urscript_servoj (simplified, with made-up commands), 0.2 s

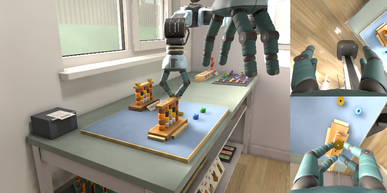R joints 105 57 -111 120 -87 74 90, 417 -185 143, 4 8 -100, -88 47 0, 20, tips 19 -18 131, 19 18 131, -19 10 128, -19 -10 129. L joints 114 48 -97 105 -72 97 -33, 446 185 289, 0 0 -100, 0 -100 0, 112, tips 19 66 131, 19 -66 131, -19 -66 131, -19 66 131. Torso joints 638. Base. Camera 684 526 337, -21 -94 -26, -97 23 -4
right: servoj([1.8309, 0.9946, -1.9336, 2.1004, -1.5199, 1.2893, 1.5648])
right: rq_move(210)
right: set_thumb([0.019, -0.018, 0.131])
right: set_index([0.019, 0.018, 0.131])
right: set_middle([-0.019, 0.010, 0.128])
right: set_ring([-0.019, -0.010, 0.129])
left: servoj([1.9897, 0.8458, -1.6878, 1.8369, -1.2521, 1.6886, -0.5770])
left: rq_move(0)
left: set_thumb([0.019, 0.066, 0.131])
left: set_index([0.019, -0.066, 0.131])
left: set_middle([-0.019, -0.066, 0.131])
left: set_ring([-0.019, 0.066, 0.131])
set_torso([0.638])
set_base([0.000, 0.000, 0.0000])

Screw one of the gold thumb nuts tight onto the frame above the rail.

right: servoj([1.8500, 0.9913, -1.9580, 2.1033, -1.5654, 1.2910, 2.1807])
right: rq_move(243)
right: set_thumb([0.019, -0.013, 0.129])
right: set_index([0.019, 0.010, 0.129])
right: set_middle([-0.019, 0.010, 0.129])
left: servoj([1.9892, 0.8464, -1.6881, 1.8382, -1.2527, 1.6877, -0.5764])
